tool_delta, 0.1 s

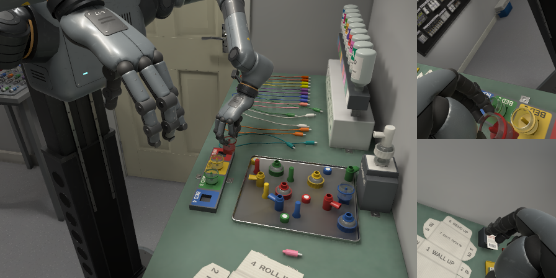R -98 222 423, 0 100 0, 79 0 -61, 96, tips 17 -13 122, 29 106 123, 6 107 125, -18 107 121. L 40 592 949, 1 100 0, 74 0 67, 32, tips 17 -22 123, 26 -71 125, 6 -70 125, -13 -43 58. Base. Camera 729, -2 53 85, 100 4 0

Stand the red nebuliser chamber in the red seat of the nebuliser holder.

R500500500500500500500 L545523514500500490485t501484497i499508498m500507498r500500500 B500500500
